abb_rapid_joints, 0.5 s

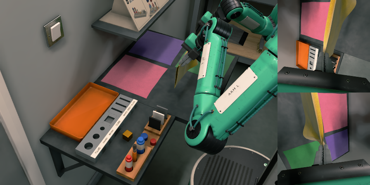R joints 10 20 -45 133 -1 -106 -42, 424 -105 234, 49 -1 -87, 87 0 49, 3. L joints 24 27 -60 133 8 -105 -25, 424 87 238, 50 -2 -86, -86 1 -50, 2. Torso joints 846. Base. Camera 173 987 947, 32 -65 -69, -89 -46 2
T_ROB_R: MoveAbsJ [10.0,20.1,-45.3,133.5,-1.1,-105.9,-41.7], vmax, fine, tool0;
T_ROB_R: g_MoveTo 2.5;
T_ROB_L: MoveAbsJ [24.0,27.4,-60.2,132.9,8.2,-104.9,-25.0], vmax, fine, tool0;
T_ROB_L: g_MoveTo 2.2;
Set_torso [845.8];
Set_base [0.0,0.0,0.0];

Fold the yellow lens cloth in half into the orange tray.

T_ROB_R: MoveAbsJ [11.6,18.6,-47.9,132.1,-5.2,-110.1,-41.1], vmax, fine, tool0;
T_ROB_R: g_MoveTo 4.4;
T_ROB_L: g_MoveTo 0.0;
Set_base [-0.1,0.1,0.0];
